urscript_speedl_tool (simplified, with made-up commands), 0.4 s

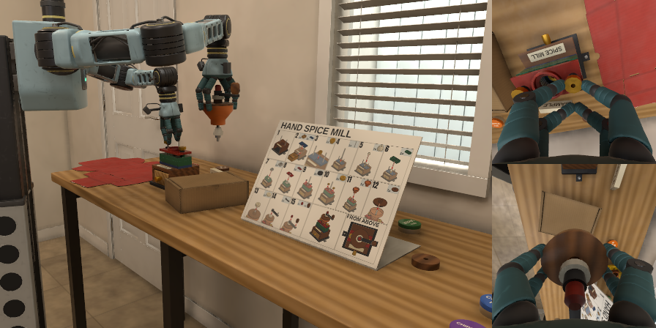R -82 104 1290, 0 100 0, 74 0 67, 76, tips 19 -45 131, 19 47 131, -19 47 131, -19 -45 131. L -262 246 1546, 7 100 3, -43 0 90, 19, tips 18 16 130, 19 -19 131, -19 -5 127, -19 7 127. Base. Camera 406, 0 21 98, 100 -1 0

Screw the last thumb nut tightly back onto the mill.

right: speedl(in_tool([0.001, 0.000, 0.000, 0.00, 0.00, 0.00]), a=5)
right: rq_move(115)
right: set_thumb([0.000, 0.000, 0.000])
right: set_index([0.000, 0.000, 0.000])
right: set_middle([0.000, 0.000, 0.000])
right: set_ring([0.000, 0.000, 0.000])
left: speedl(in_tool([-0.001, 0.000, 0.007, 0.00, 0.00, 0.00]), a=5)
left: rq_move(245)
left: set_thumb([0.000, 0.000, 0.000])
left: set_index([0.000, 0.000, 0.000])
left: set_middle([0.000, 0.000, 0.000])
left: set_ring([0.000, 0.000, 0.000])
set_base([0.000, 0.000, 0.000])
